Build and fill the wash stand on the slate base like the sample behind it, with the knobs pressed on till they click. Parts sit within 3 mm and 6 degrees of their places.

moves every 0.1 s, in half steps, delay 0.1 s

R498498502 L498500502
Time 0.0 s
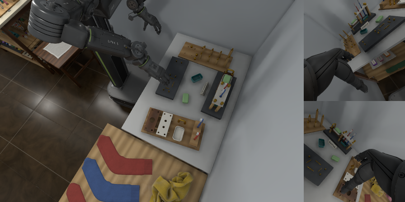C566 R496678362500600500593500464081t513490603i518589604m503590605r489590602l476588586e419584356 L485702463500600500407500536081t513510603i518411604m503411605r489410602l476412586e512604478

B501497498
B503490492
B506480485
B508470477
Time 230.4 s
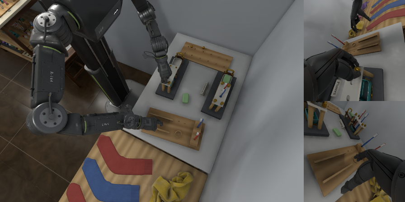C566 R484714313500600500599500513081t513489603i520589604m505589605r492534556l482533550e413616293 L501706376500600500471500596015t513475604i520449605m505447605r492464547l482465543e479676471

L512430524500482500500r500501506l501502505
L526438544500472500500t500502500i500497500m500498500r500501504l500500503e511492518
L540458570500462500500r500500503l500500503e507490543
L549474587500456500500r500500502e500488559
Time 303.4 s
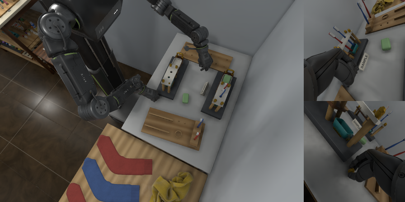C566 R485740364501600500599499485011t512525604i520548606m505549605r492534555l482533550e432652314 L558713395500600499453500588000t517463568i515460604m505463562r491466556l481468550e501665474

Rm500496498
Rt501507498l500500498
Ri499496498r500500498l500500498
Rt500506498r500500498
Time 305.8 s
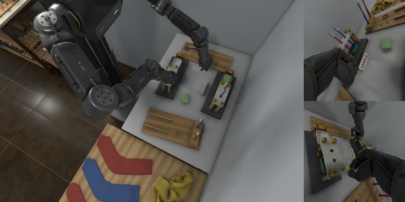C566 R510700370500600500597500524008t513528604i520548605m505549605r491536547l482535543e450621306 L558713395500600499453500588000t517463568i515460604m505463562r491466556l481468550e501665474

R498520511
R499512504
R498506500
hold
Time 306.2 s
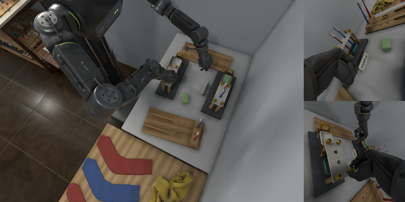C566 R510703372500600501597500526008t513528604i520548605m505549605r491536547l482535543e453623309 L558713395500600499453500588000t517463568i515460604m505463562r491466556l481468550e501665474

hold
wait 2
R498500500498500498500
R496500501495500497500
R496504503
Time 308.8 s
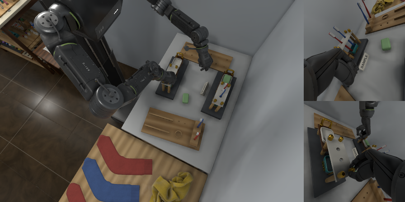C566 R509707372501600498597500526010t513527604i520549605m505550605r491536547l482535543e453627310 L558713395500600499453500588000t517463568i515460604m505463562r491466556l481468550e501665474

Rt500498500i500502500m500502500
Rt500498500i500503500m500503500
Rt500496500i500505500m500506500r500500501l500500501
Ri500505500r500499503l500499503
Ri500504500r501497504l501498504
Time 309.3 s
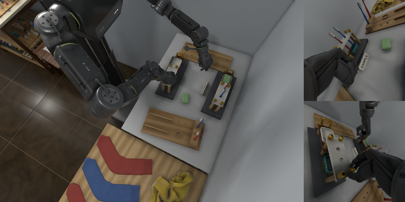C566 R509708372501600498597500526016t512524604i520553605m505553605r491536547l482535543e452627310 L558713395500600499453500588000t517463568i515460604m505463562r491466556l481468550e501665474

Rr500499505l501499504
hold
Rr500500503l500500502
R498494500m501500500r500500502 L496496499
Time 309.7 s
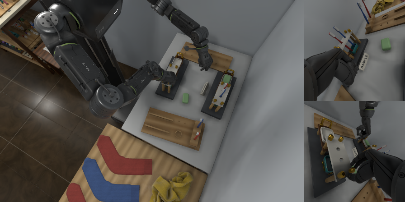C566 R509708372501600498597500526022t512522604i520556605m505557605r491534553l482533548e452627310 L558713395500600499453500588000t517463568i515460604m505463562r491466556l481468550e501665474

R498486500r500500502l500500501 L487492496498500498500
R498472500l500500501 L474486490496498499500
R498456500 L452480482493498497500
R499450494502502500500 L428472471489496498500
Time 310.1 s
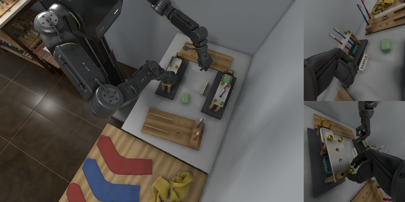C566 R510706372501600498597499526022t512522604i520557605m506557605r492534555l482533549e452626310 L556712394500600499453501588000t517463568i515460604m505463562r491466556l481468550e500665474

R505458481502506500500 L404466461485496496500
R512470460504510499500l501500501 L389464454483494495500
R523474433506514501500e478466475 L380464449481494495500
R535474407508518501500t500494500i500506500m500505500e471460470 L378464447481494495500
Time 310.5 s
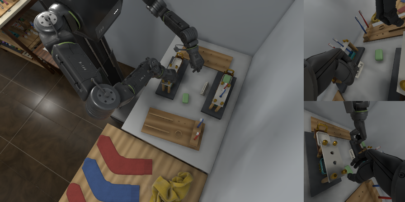C566 R511698368501600499598499522022t512522604i520557605m506557605r492534555l482533550e450620306 L540707387503599490450510586000t517463568i515460604m505463562r491466556l481468550e489671476

R542472388510522500500t500489500i500511500m500511500e469456471 L378466449481494495500
R546472377510526500500t500484500i500515500m500515500e467460473 L380468451481494495500
R548470372510528500500t500483500i500517500m500517500e470460477 L393472455483496497500
R547470370512530498500t500482500i500517500m500517500e479460483 L411480464485496496500
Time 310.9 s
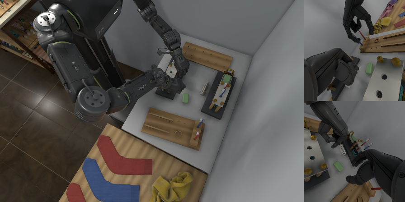C566 R517694352501600504599499511043t512512604i520567605m506567605r492534555l482533550e446615302 L522702379506598481448520583000t517463568i515460604m505463562r491466556l481468550e478676475

R549472370512530498500t500483499i500513500m500517500e486462488 L437494474
R550474372512530498500 L461502486494498499500
R550474372510530500500i500506499 L481508495
R550474372510530500500e507484503 L494508499
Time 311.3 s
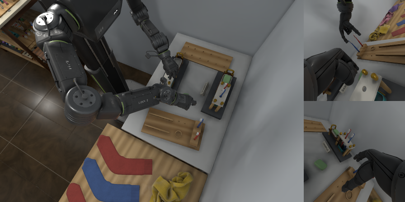C566 R525690330502599511600498494081t512491604i520586605m506588605r492534555l482533550e443608300 L510700374508596475447526581000t517463568i515460604m505463562r491466556l481468550e468679472

R550474372510528500500e511496506
R547476379510526498500 L498504502
R541480392508522499500
R534486411506518499500
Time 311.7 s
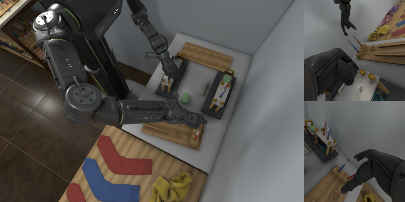C566 R534686309504598517597500478081t512490603i520590604m506589605r492534555l482533550e444606300 L510701373508596474447526580000t517463568i515460604m505463562r491466556l481468550e467678473

R522492440506514499500
R513498465504510499500
R506500485502506500500
hold
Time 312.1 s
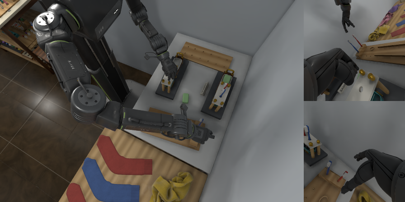C566 R539684296506598521595500469081t512490603i520590604m506589605r492534555l482533550e446611302 L509701373508596474447526581000t517463568i515460604m505463562r491466556l481468550e467678473

R498498502
hold
hold
hold
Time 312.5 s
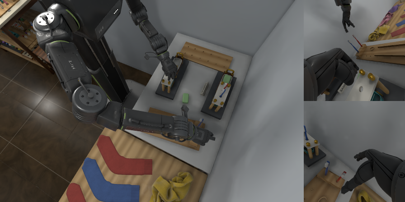C566 R539684295507598521595500468081t512490603i520590604m506589605r492534555l482533550e446611302 L509701373508596474447526580000t517463568i515460604m505463562r491466556l481468550e467678473

hold
R499498504
R501496506 L501498504
hold
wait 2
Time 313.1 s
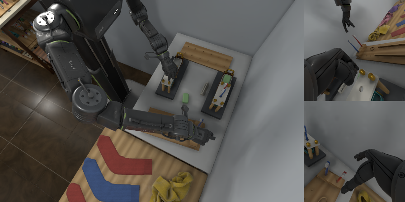C566 R539684295507598521595500468081t512490603i520590604m506589605r492534555l482533550e446611302 L510701373508596474447526580000t517463568i515460604m505463562r491466556l481468550e467678473

hold
L498504502
L498508502
L499514504
L499516504
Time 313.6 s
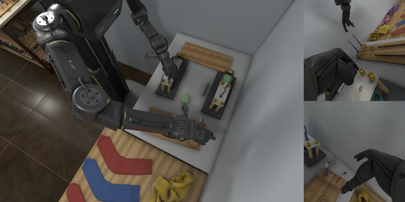C566 R540684295507598521595500468081t512490603i520590604m506589605r492534555l482533550e446611302 L510702373508596474447526580000t517463568i515460604m505463562r491466556l481468550e467678473

L499518504
L498520502
L498522502
L498528502
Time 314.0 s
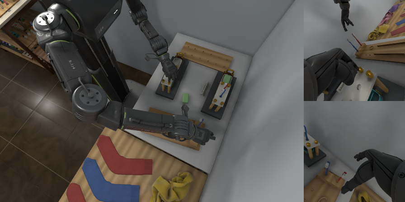C566 R539684295507598521595500468081t512490603i520590604m506589605r492534555l482533550e446611302 L510704374508596473447527580000t517463568i515461604m505463562r491466556l481468550e467678473

L500532502
L500532502
hold
R502502500
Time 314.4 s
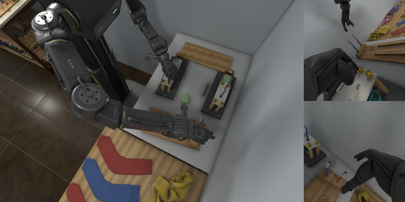C566 R539684296507598521595500468081t512490603i520590604m506589605r492534555l482533550e447611302 L510704374509596472447528580000t517463568i515461604m505463562r491466556l481468550e466678473

L500532502504500501500
hold
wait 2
L500506502
L498484502
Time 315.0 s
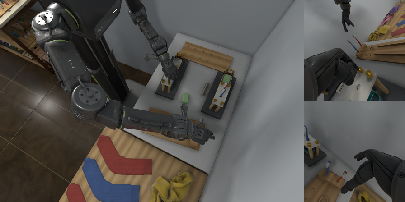C566 R539684296507598521595500468081t512490603i520590604m506589605r492534555l482533550e447611302 L510704374509595472447529580000t517463568i515461604m505463562r491466556l481468550e467678473

L490472504i500499500
L477462508502500500500
L461466519502500502500
L451476522504500501500
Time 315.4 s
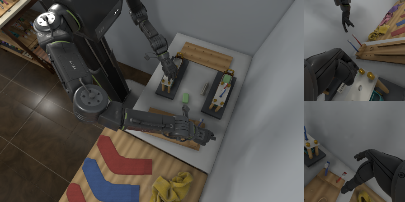C566 R540685295506598521595501468081t512490603i520590604m506589605r492534555l482533550e446611302 L509701374508596474447526580000t517463568i515460604m505463562r491466556l481468550e466679473

L461494521
L476508512
L491514506
L496512503
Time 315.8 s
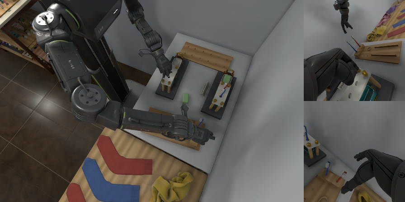C566 R539684296507598521595500468081t512490603i520590604m506589605r492534555l482533550e446611302 L502699377508597476447525581000t517463568i515460604m505463562r491466556l481468550e462678476

hold
hold
hold
L498500502
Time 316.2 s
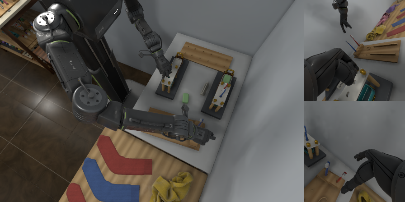C566 R540684295507598521595500468081t512490603i520590604m506589605r492534555l482533550e446611302 L502701377508597476447524581000t517463568i515460604m505463562r491466556l481468550e461678476

hold
hold
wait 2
L496504503
L496510503
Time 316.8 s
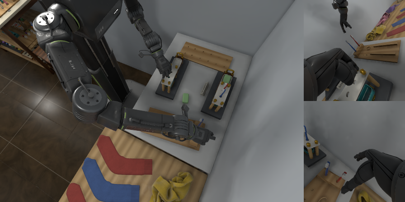C566 R540684295507598521595500468081t512490603i520590604m506589605r492534555l482533550e446611302 L502701377508597476447524581000t517463568i515460604m505463562r491466556l481468550e461678476

L496514503
L496518503
L498520502
L498520502
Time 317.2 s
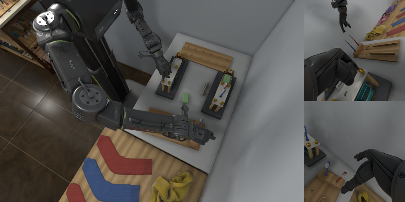C566 R540684295507598521595500468081t512490603i520590604m506589605r492534555l482533550e446611302 L501703377508597476447524581000t517463568i515460604m505463562r491466556l481468550e461678476

L498522502
L498530502
L498532502i499496502
L500532502i500499501
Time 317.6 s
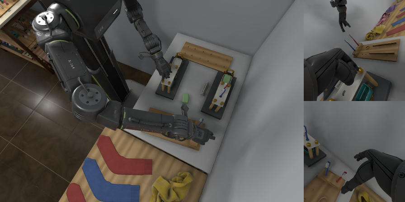C566 R539684296507598521595500468081t512490603i520590604m506589605r492534555l482533550e446611302 L501704377508596475447526581000t517463568i515461604m505463562r491466556l481468550e460678477

Li499497501
Li500499500
L500532502i500499500
Li499497501
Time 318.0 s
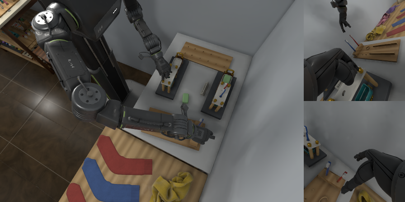C566 R539684296507598521595500468081t512490603i520590604m506589605r492534555l482533550e447611302 L501704377508596474447527580000t517463568i515461604m505463562r491466556l481468550e460678477

Li499495502
hold
L499518504i499496501
L500492502
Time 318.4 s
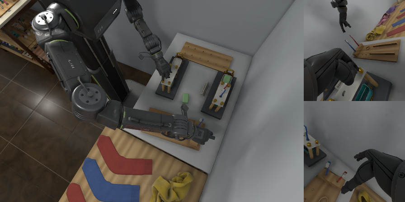C566 R539684296507598521595500468081t512490603i520590604m506589605r492534555l482533550e447611302 L501704377508596474447527580000t517463568i515461604m505463562r491466556l481468550e460678477

L503470506
L509448515
L513432530
L517428544i500500501
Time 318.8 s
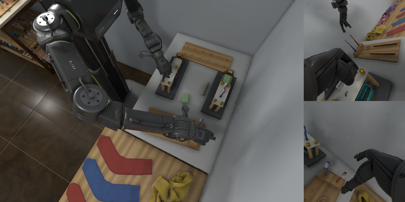C566 R540685295506598521595501468081t512490603i520590604m506589605r492534555l482533550e447611302 L502701377508597476447524581000t517463568i514458605m505463562r491466556l481468550e461679476

L520438545
L516456538i500501500
L512476524i500502499
hold
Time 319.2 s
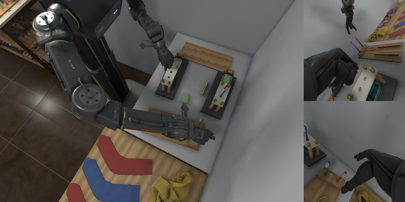C566 R539684296507598521595500468081t512490603i520590604m506589605r492534555l482533550e446611302 L505690384508597476447525581000t517463568i514458605m505463562r491466556l481468550e465677481

Li500501500
Li500502500
Li500501500
hold
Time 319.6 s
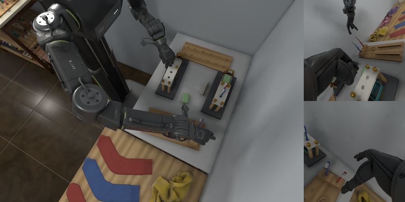C566 R540684295507598521595500468081t512490603i520590604m506589605r492534555l482533550e446611302 L506689385508597476447524581000t517463568i514460605m505463562r491466556l481468550e466677482

Li500499500
Lt500500506i499492502m500500503
Lt499507524i500476504m499496519
Lt497528536i502463503m499480535
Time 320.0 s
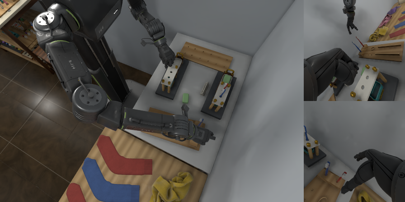C566 R540684296507598521595500468081t512490603i520590604m506589605r492534555l482533550e446611302 L506689385508597476447524581000t517463571i514457605m505464565r491466556l481468550e466677482

Lt496543528i503460499m501454537
Lt497539512i503474497m503456522l501499500
Lt498523500i502485496m500468506
Lt499509498i503493498m500486500
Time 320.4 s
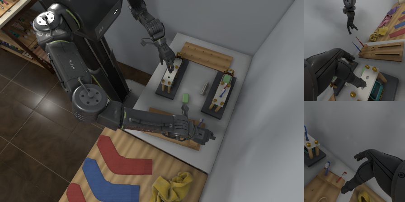C566 R540684296507598521595500468081t512490603i520590604m506589605r492534555l482533550e446611302 L506689385508597476447524581074t513505605i517416606m506420606r491466556l482467550e466677482

hold
hold
L502494500502496500500t500501500
L505490495504492499500
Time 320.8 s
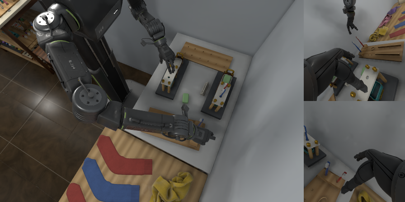C566 R540684295507598521595500468081t512490603i520590604m506589605r492534555l482533550e446611302 L506689385508597476447524581081t513510603i520412605m505411606r491466556l482467550e466677482

L517490481508482501500
L525494469511478502500e509512432
L521496470508480501500e550500459
Le594482503
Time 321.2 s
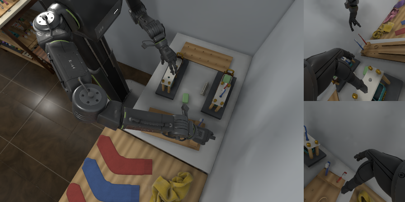C566 R539684296507598521595500468081t512490603i520590604m506589605r492534555l482533550e446611302 L509688382509598481439520576081t513511603i520411604m505411606r491466556l482467550e466678475

Le624462536
Le632448541
Le632436535
Le628428525
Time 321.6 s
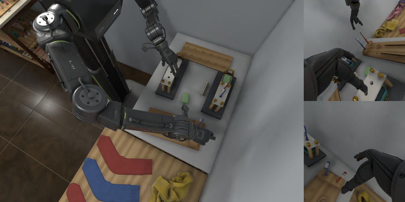C566 R540684296507598521595500468081t512490603i520590604m506589605r492534555l482533550e446611302 L510688380511598483436520575081t513511603i520411604m505411606r491466556l482467550e483674477

Le620422515
Le610418504
Le603412495
Le595410488
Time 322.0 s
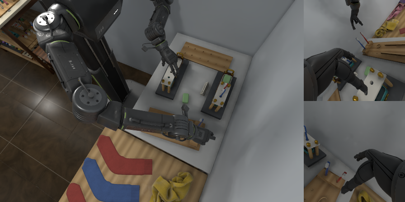C566 R540684295507598521595500468081t512490603i520590604m506589605r492534555l482533550e446611302 L510688380511598482436520574081t513511603i520411604m505411606r491466556l482467550e508658480

L499500504e588406481
L506502497503496504500t500494501i500504501m500504500e571420466
L522510476509482503500t500488501i500510501m500510500e546454438
L538518457515468504500t500487501i500512501m500511500e522490411
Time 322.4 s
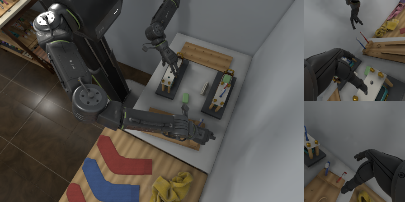C566 R540684296507598521595500468081t512490603i520590604m506589605r492534555l482533550e446611302 L511688380510598483435519574081t513508604i520414605m505413606r491466556l482467550e518647477

L541526442519458505500i500511500m500511500e531466379
L543532440521456505500t500495499i500510500m500511500e546414350
L547538443521454503500t500496499i500502500m500505500e542386341
L554542448520454501500t500498500i500503500m500505500e518406351
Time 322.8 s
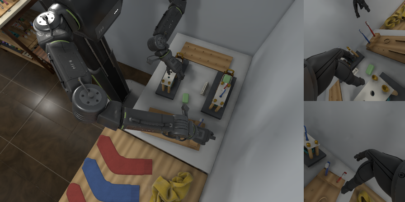C566 R540684296507598521595500468081t512490603i520590604m506589605r492534555l482533550e446611302 L517694371509599496420510559055t513496605i520429606m505428606r491466556l482467550e524640459

L557550452520452501500t500497500e487452370
L553562453520454501500e463496387
L551582455519456503500t500498500e442532396
L548602460517460503500t500500499
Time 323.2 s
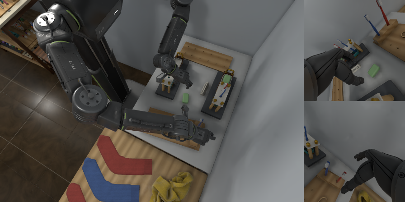C566 R540684295507598521595500468081t512490603i520590604m506589605r492534555l482533550e446611302 L527703363508599511406504535049t513492605i520430606m505431606r491466556l482467550e524629436

L540614473512468502500t500495499i500503499m500503499r500500499l500500499e413580425
L529610489508476501500t500499500i500500499m500500499r501500500l500501500e412588448
L515594506506486499500m500499500r501500500e422580470
L504572513504492499500t500501500r500500501e439560484
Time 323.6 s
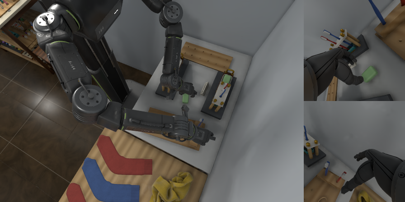C566 R540685295507598521595500468081t512490603i520590604m506589605r492534555l482533550e446611302 L534721358504598519401500517046t513490604i520432605m505432605r492466555l482467550e511640422

L498548514r499500500e458540493
L498528511l500499500e473526496
Le484516501
hold
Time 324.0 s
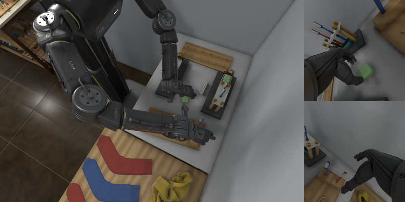C566 R540684295507598521595500468081t512490603i520590604m506589605r492534555l482533550e446611302 L535729359503598521401500515047t513491604i520431605m505431605r491466556l482467550e503649420

hold
L499500504
hold
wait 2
L497506507
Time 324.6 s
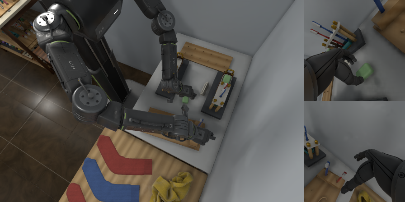C566 R540684295507598521595500468081t512490603i520590604m506589605r492534555l482533550e446611302 L535729359503598521401500515047t513491604i520431605m505431605r491466555l482467550e502649420

L497516509498500502500e488514502
L498528512e478522500
L498536514
L498536512
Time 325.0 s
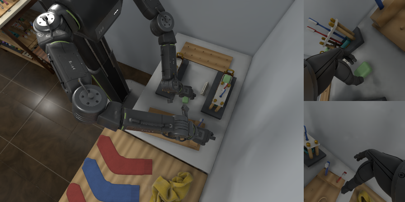C566 R540684295507598521595500468081t512490603i520590604m506589605r492534555l482533550e446611302 L535733360502598520401499515047t513491604i520431605m505431605r491466555l482467550e501651421

L498532511
L499520508
hold
L499500504
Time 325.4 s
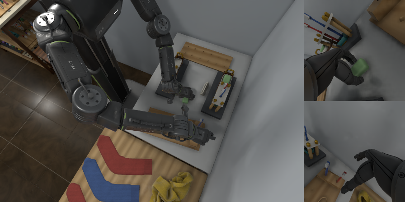C566 R539684295507598521595500468081t512490603i520590604m506589605r492534555l482533550e446611302 L535738361502598521401499515047t513491604i520431605m505431605r491466555l482467550e497653419

Lt500497500i500503500m500503500
Lt500495500i500505500m500505500
Lt500495500i500505500m500505500
Lt500496500i500504500m500505500
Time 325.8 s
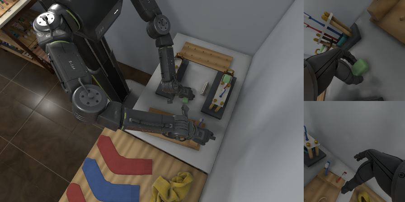C566 R540684295507598521595500468081t512490603i520590604m506589605r492534555l482533550e446611302 L535738361502598520401499515039t513487604i520435605m505435605r491466555l482467550e496653419

Lt500496500i500504500m500505500
Lt500496500i500504500m500505500
Lt500501500i500504501m500500499
Lt500497500i500500501m500502499
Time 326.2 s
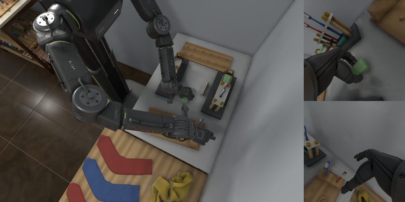C566 R540684295507598521595500468081t512490603i520590604m506589605r492534555l482533550e446611302 L535738361502598520401499515035t513485605i520438605m505439606r491466555l482467550e496653419

Lt500492499i500501500m500504499r500500498l501500499
Lt501487498i500503499m500506499l501500498
Li500505499r500500497
Lt501487498i499506499m500508498l501500498
Lr500500498l500500498
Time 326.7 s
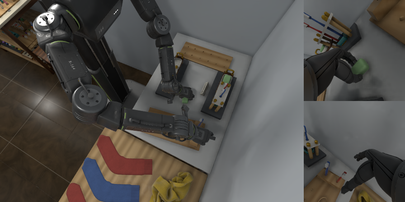C566 R540684295507598521595500468081t512490603i520590604m506589605r492534555l482533550e446611302 L535738361502598520401499515033t513484604i520438605m505439605r491466553l482467548e496653419

Lr500500498l500500498
Lr500500498l500500498
hold
Lr500500498l500499498
L498492502
L498482502
L504464510r500499498l500499499
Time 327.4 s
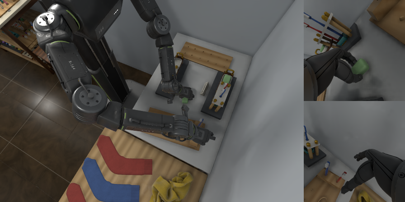C566 R540684295507598521595500468081t512490603i520590604m506589605r492534555l482533550e446611302 L535738361502598520401499515033t513484605i519439605m506439605r492466549l482466544e496653419

L511442520500502500500
L525420540500504500500
L534404561500506500500
L541396578500508500500e599446605
